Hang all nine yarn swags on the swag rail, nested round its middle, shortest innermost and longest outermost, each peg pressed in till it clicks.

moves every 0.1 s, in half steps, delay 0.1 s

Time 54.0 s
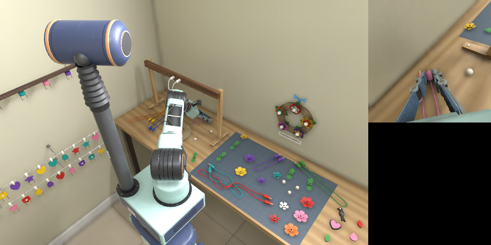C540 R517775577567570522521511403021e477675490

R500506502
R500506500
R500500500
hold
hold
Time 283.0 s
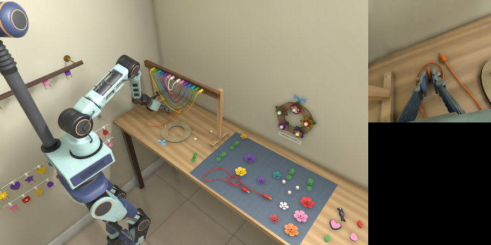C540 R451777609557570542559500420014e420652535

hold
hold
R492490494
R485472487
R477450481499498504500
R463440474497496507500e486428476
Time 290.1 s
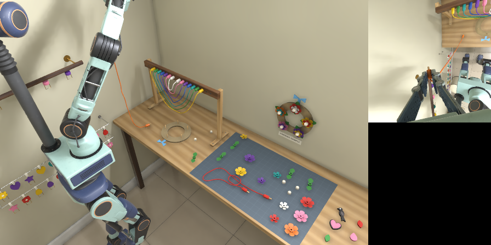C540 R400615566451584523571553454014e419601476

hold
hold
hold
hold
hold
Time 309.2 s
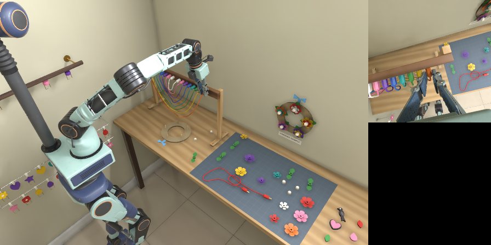C540 R509694535517597518572500431017e441621454

R470464470500502498500e471472466
R457472446500506498500
R472504422500520498500
R498542410500532500500
R526568410500538500500
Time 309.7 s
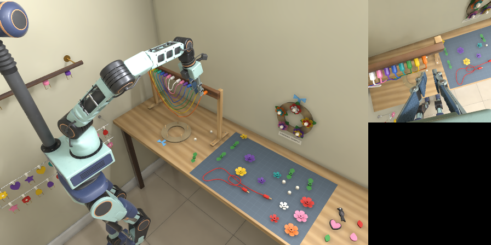C540 R502690522522596517564499424021e431612442

R546574415501540498500e499508478
R551576418501542496500e509516484
R553576418499542496500e514518491
R553576418499542496500e518520496
R553576420499542496500e520522499
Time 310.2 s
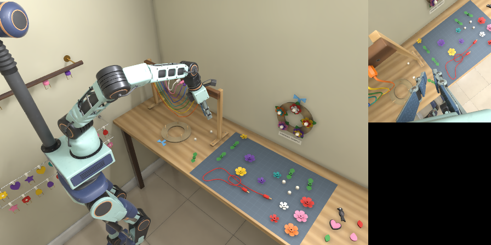C540 R513709501528596509535499406021e432615438

R553576418499542496500e525528500
R551574420501542494500e527530502
R551576418501542494500e531536501
R553574418499542496500e534542504
R553576418499542496500e536550506
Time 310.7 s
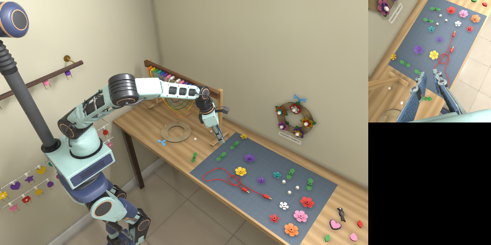C540 R529731477532595496492498400021e441626438

R553576420499542494500e536554506
R551576420499540494500
R551576420501540496500
R551576420501540496500
R550574423499538496500
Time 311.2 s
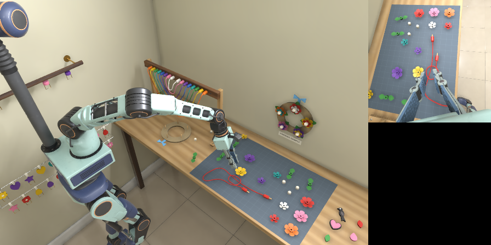C540 R541750458531594485459499409021e449639439

R539564439499528496500e526574506
R529552456499518496500e517560502
R520540473499510496500e510546500
R513530487e509532502
R506518492
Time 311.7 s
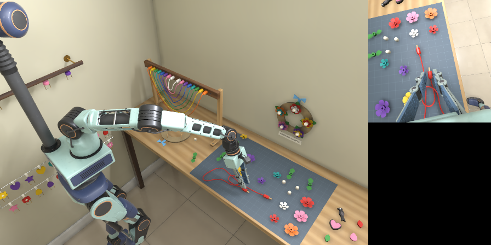C540 R551767443529593477439500421021e456659440

hold
hold
hold
hold
R491508512500512500500
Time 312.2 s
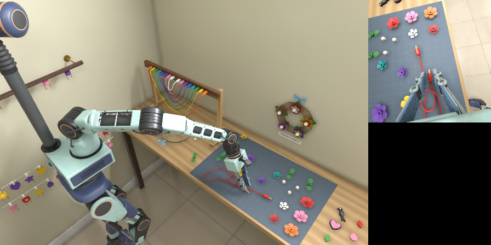C540 R551769442530593477439500421021e456660440

R485518522500522500500
R488522519500516500500
R495520505
R500518498
R500520500
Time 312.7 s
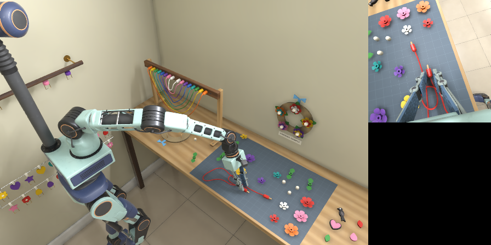C540 R549773445527593474431500428021e457661444

R500522502
R500520500
R500510500
R498508500500500500479
R500508500
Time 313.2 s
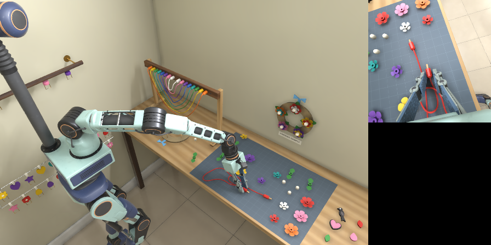C540 R549776445528593475431501428019e458664445

hold
hold
hold
hold
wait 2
R500488498
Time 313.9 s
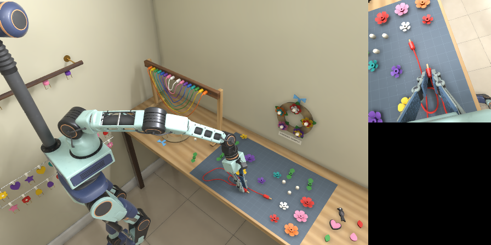C540 R549777445528593474431500428014e458664445

R498468500500500502500
R495446503
R486436509499498506500e489458490
R468422522497492513500
R452410534497484521500
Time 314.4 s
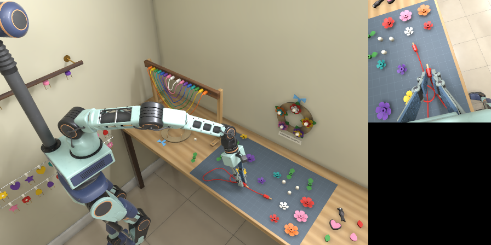C540 R546763447524594474433497426014e456653443

R448398543496480528500
R454394548496478534500
R465392551495476538500e503486538
R472388556495472538500e509498549
R476388557498466527500e499480539
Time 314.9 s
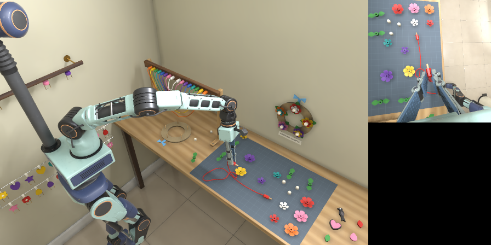C540 R535734460502596473454477414014e453643450

R480384556503460514500e482452519
R480384556508456500500e466430494
R481388560513454493500
R473398568514448491500
R463412579516444488500
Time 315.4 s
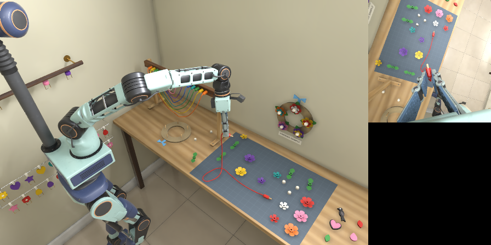C540 R529704476512598482494483402014e443624449

R452428591520438487500e438436461
R441450600520436487500e445452457
R436474603520438487500e452466460
R430490607520440489500e463478464
R436500605518442490500e480494468
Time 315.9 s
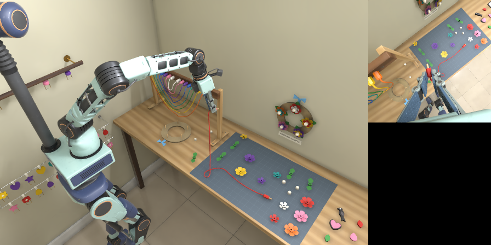C540 R513692503526596510549496413014e428611439

R449506600516448490500e498506476
R476510584513464493500e517518494
R501512567508478498500e531526509
R519512547504490499500e533526519
R524510531
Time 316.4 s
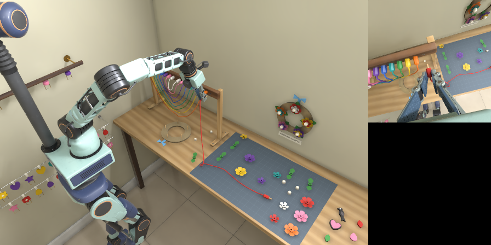C540 R508694523525593527572500431014e432615439

R516504515
R505500505
hold
hold
hold
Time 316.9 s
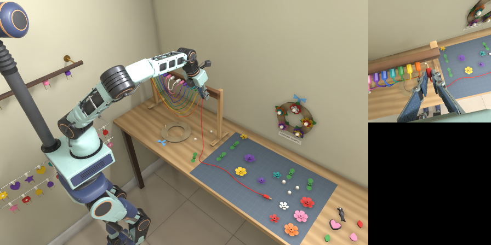C540 R510695525526593527572500431014e434616441

hold
hold
hold
hold
hold
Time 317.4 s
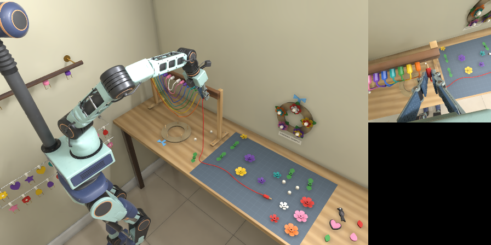C540 R510695525526593527572500431014e434616441

hold
R504500507
R509498512
R509498514
R511500512
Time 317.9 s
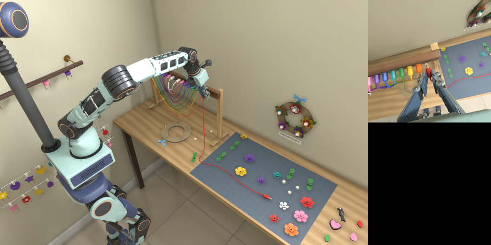C540 R511694527526593527572500431014e435617443

R511500510
R509500510
hold
hold
hold
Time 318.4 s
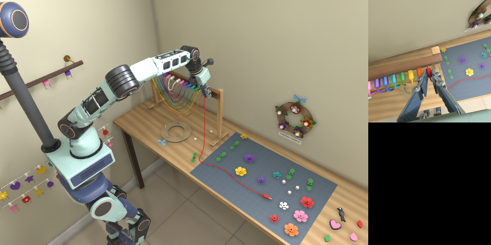C540 R513695529526593527572500431014e437618445

hold
hold
R508498508
R514500517
R519500520
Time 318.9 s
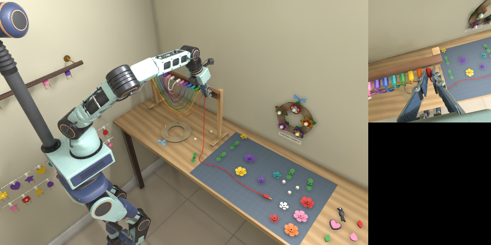C540 R513695530525593526572500431014e438619446

R519500520
R516498517
hold
hold
hold
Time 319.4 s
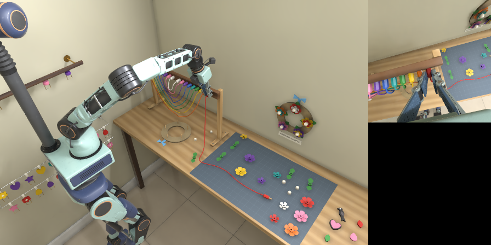C540 R514695531524594525572500431014e439620448

hold
R514498515
R506498507
R498500499505500497510
R497498497503500497503
R497496497
R493484496
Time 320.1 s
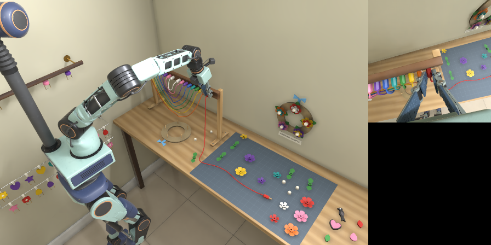C540 R514694530526593527572500431017e438618446

R487472489500500500504e488490484
R470464468500504500500
R457472448500508500500
R471508427500522500500
R499550416500538502500
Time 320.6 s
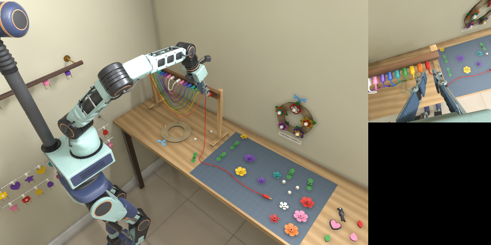C540 R507688522528593526569499428021e428611439

R530578417500546502500e489496490
R546584426500548502500e512508506
R551588429500550500500e524514515
R553586430500550500500e529518520
R553584430500550500500e534526523
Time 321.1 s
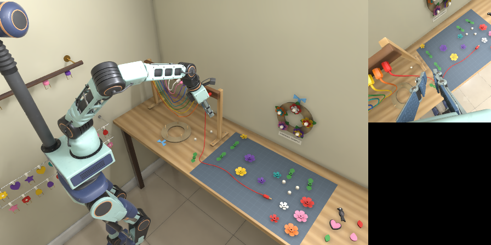C540 R517709501535593512531501405021e430613440

R553584430498550500500e541532525
R553588428498552499500e545538526
R553588430500552498500
R553586430500550500500
R553586430500550500500
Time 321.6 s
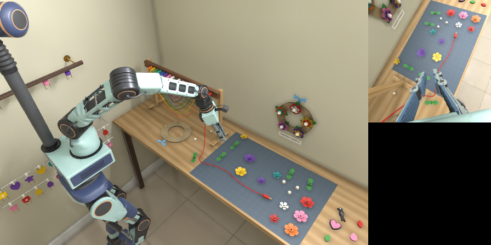C540 R531733482536593495485501401021e443624446

R553586430500550498500e550572521
R550584433498548499500e547580518
R542570443498540499500
R533554457500532498500
R517528477500518498500
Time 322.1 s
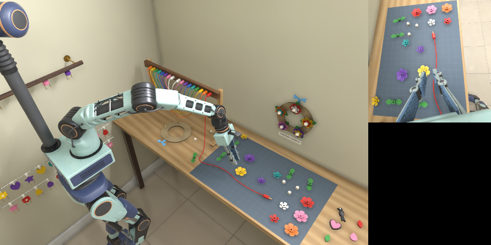C540 R544754465531593480446500416021e454643450

hold
hold
R500498502
hold
hold
B500499500
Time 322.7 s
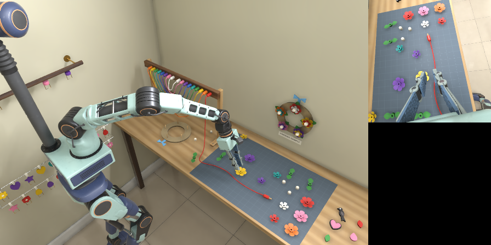C540 R545756463530593478441500419021e454645451

B500493500
B500486500
B501478500
B501472500
B501468501
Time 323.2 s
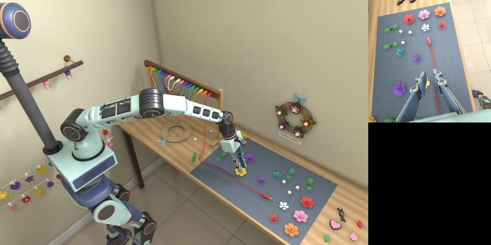C540 R551756457531593478442500419021e460645445

B501468501
B501468500
B501470500
B501474500
B501480500
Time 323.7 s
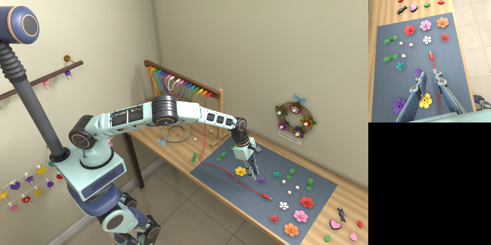C540 R563756446530593478442500419021e472645433

B500487500
B500495501
hold
hold
hold
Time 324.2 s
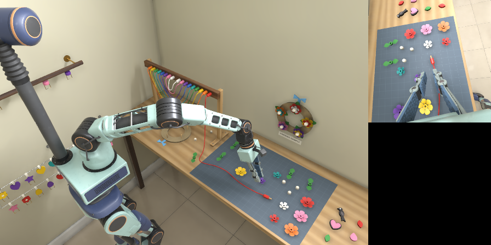C540 R566756444530593478442500419021e475645431

hold
hold
R515514476
R530532454
R536546444
R535548455
